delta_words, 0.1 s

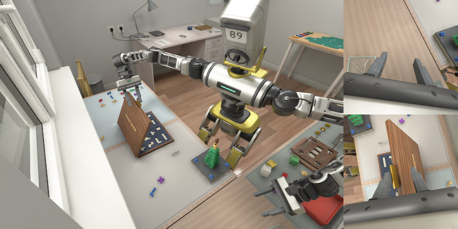R -185 520 687, 28 85 -45, -85 0 -52, 44. L 333 674 260, -70 71 -1, -2 0 100, 60. Base. Camera 759, 0 66 75, 100 0 0

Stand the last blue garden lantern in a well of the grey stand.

R left 19 up 10 near 12 tipaway 1 tipleft 1 close 18 L right 0 B500500500
